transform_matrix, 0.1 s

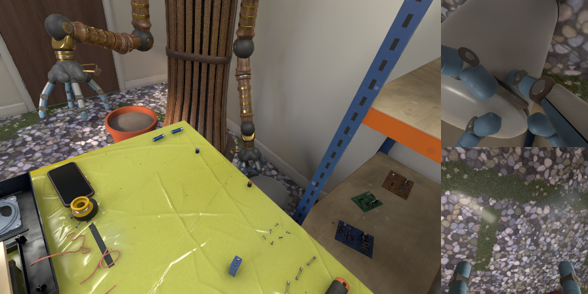R 527 -361 800, 29 10 -95, 70 -70 14, 195, tips 0 -110 179, 109 0 179, 0 109 179, -109 0 179. L 299 398 341, 40 24 -88, -76 -46 -47, 15, tips 0 0 179, 34 0 132, 0 -34 132, -34 0 132. Camera 1251 230 1331, -76 -2 -65, -11 99 10
right matrix: 0.655 0.696 0.294 0.527 0.702 -0.705 0.103 -0.361 0.279 0.139 -0.950 0.800; gripper: 0.195; thumb: 0.000 -0.110 0.179; index: 0.109 0.000 0.179; middle: 0.000 0.109 0.179; ring: -0.109 0.000 0.179
left matrix: 0.518 -0.756 0.400 0.299 -0.855 -0.459 0.241 0.398 0.002 -0.467 -0.884 0.341; gripper: 0.015; thumb: 0.000 0.000 0.179; index: 0.034 0.000 0.132; middle: 0.000 -0.034 0.132; ring: -0.034 0.000 0.132

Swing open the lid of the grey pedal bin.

right matrix: 0.655 0.695 0.294 0.526 0.702 -0.705 0.103 -0.361 0.279 0.139 -0.950 0.800
left matrix: 0.519 -0.756 0.398 0.302 -0.855 -0.459 0.242 0.400 0.000 -0.466 -0.885 0.359; gripper: 0.014; thumb: 0.000 0.000 0.178; index: 0.035 0.000 0.132
